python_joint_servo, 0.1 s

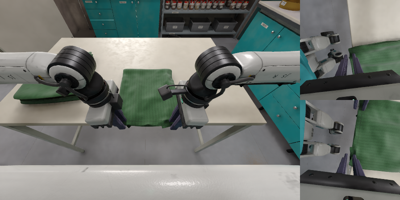R joints 89 40 -89 133 -90 84 2, 306 -89 837, 0 13 -99, 100 2 0, 20. L joints 90 44 -90 134 -90 83 1, 308 106 837, 0 -14 -99, 100 2 0, 20. Torso joints 266. Base. Head 0 55. Camera 142 0 1225, 57 0 -82, 0 -100 0
right.servo_j([1.556, 0.692, -1.547, 2.314, -1.574, 1.457, 0.027])
right.gripper.move(0.020)
left.servo_j([1.571, 0.761, -1.563, 2.335, -1.568, 1.441, 0.025])
left.gripper.move(0.020)
torso.move(0.266)
base.move(0.000, 0.000, 0.000)
head.move(-0.001, 0.958)

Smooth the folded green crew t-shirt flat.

right.servo_j([1.557, 0.692, -1.544, 2.336, -1.573, 1.459, 0.050])
left.servo_j([1.570, 0.763, -1.562, 2.361, -1.571, 1.442, 0.050])
